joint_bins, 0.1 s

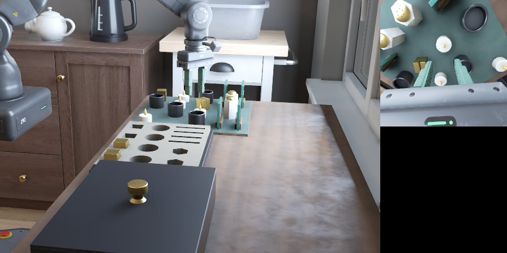R joints -26 53 75 0 53 63, 599 190 87, -1 -1 -100, -60 -80 1, 43. Torso joints 435. Base. Camera 800 -1253 464, -14 94 -32, 99 15 1

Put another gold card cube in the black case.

124 133 120 126 132 136 99 128 128 128 128
